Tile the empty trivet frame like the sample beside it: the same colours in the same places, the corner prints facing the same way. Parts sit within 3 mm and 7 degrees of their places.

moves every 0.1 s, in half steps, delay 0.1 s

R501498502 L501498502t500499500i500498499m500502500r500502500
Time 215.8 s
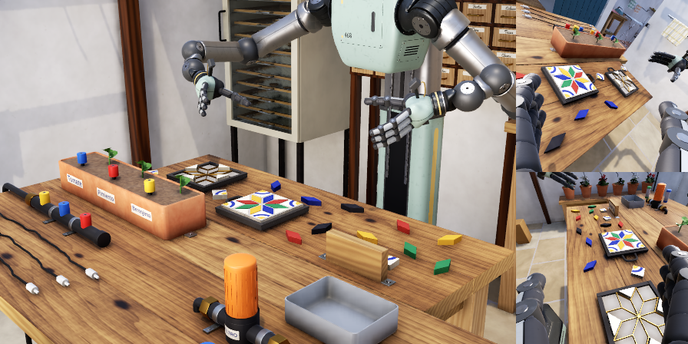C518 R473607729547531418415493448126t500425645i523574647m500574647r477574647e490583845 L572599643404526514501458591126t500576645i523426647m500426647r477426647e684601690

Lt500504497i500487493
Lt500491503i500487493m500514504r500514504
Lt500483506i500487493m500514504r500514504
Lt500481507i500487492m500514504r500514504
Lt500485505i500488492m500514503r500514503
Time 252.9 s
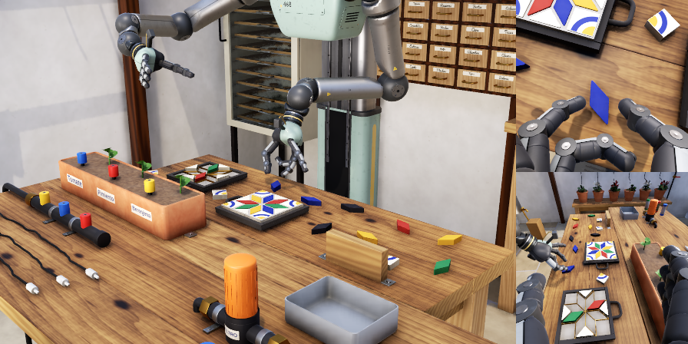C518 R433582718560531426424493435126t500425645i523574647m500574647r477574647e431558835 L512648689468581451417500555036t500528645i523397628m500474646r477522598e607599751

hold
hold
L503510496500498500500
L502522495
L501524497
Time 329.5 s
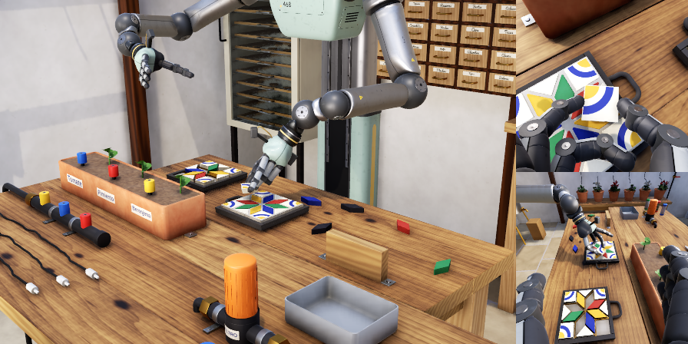C518 R433582718560532426424493435126t500425645i523574647m500574647r477574647e431558836 L489642654436576497495500600036t500526645i523397628m500473647r477522598e602592691

L434498574500534500500e439500482
L434498574500534500500
L434498574500534500500
L434498574500534500500
L433498576501534502500
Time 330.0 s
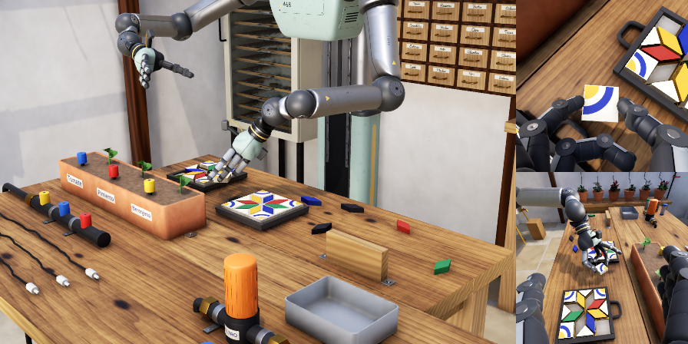C518 R432582718560531426424493435126t500425645i523574647m500574647r477574647e431558836 L470642675438577517527501596036t500526645i523397628m500473647r477522598e583592687

L433498576501534502500
L434498574500534500500
L432500575500534500500
L434502574500532500500
L439504569500530500500
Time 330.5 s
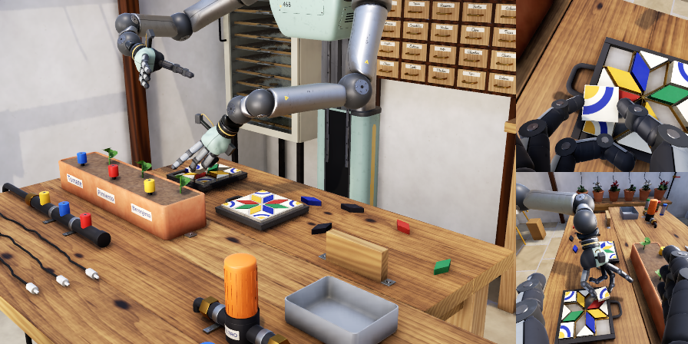C518 R432582719560531426424493435126t500425645i523574647m500574647r477574647e431558836 L451643696447576536557501582036t500526645i523397628m500473647r477522598e560588688

L443506565500530500500
L462510544500520500500
L482512522500510500500
L497508508
hold
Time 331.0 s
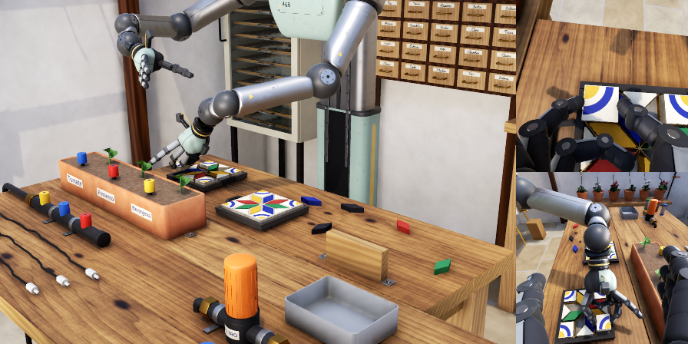C518 R432582719560531426424493435126t500425645i523574647m500574647r477574647e431558836 L440646709455577546572500570036t500526645i523397628m500473647r477522598e545583691

hold
hold
hold
hold
hold
L504498500
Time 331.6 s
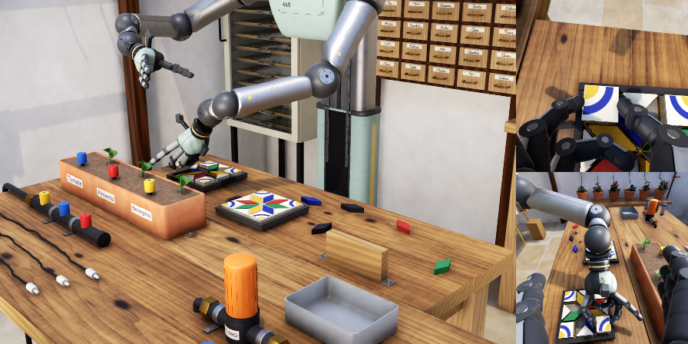C518 R432582719560531426424493435126t500425645i523574647m500574647r477574647e431558836 L440646709455577546571500570036t500526645i523397628m500473647r477522598e545583691

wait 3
L504502500
L504506500
L504508500
L503506501
L503504501
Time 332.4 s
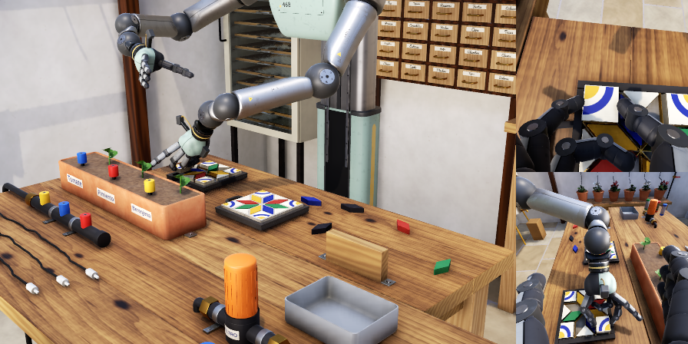C518 R432582719560531426424493435126t500425645i523574647m500574647r477574647e431558836 L440648709455577546571500570036t500526645i523397628m500473647r477522598e545583691

L503502501
L504502500
hold
hold
hold
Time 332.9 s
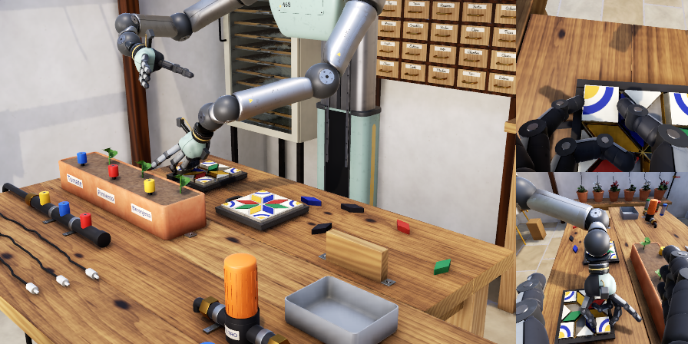C518 R432582719560531426424493435126t500425645i523574647m500574647r477574647e431558836 L440649709455577546571500570036t500526645i523397628m500473647r477522598e545583691

Lt500515499m500490500
hold
Lt500516499m500490500
hold
Lt500501500m500500499
Lt500496501
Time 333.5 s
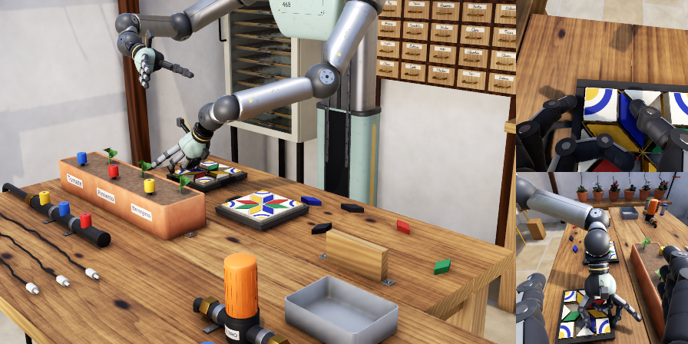C518 R432582719560531426424493435126t500425645i523574647m500574647r477574647e431558836 L440649709455577546571500570060t500541644i523397628m500464647r477522598e545583691

Lm500502500
Lt500496500m500501500
hold
hold
L510484493500496500500
L524472481500492500500
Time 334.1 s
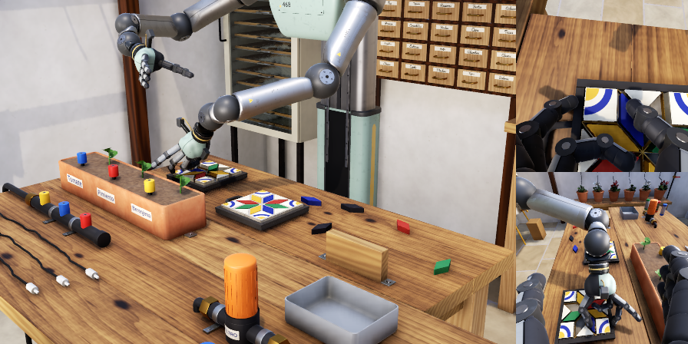C518 R432582719560531426424493435126t500425645i523574647m500574647r477574647e431558836 L440648709455577546571500570054t500537645i523397628m500465647r477522598e546583691

L548472458500484500500
L568480439501478502500
L580488428501474502500
L580492428500472500500
L580494428500472500500
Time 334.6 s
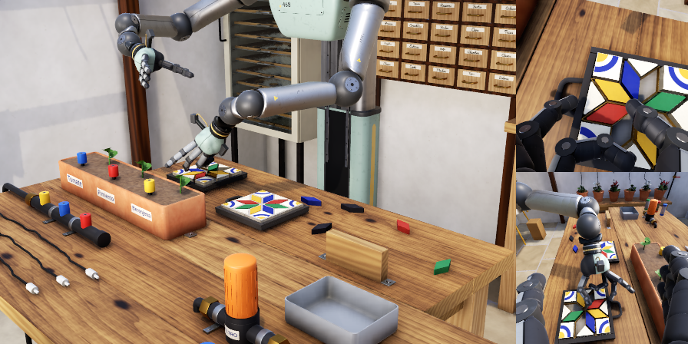C518 R433582719560531426424493435126t500425645i523574647m500574647r477574647e431558836 L456643694447577536556501583054t500536645i523397628m500465647r477522598e569590687

L580494428500472500500
L580496428500472500500
L580496428500472500500
L579496426501472502500
L579498426500472500500
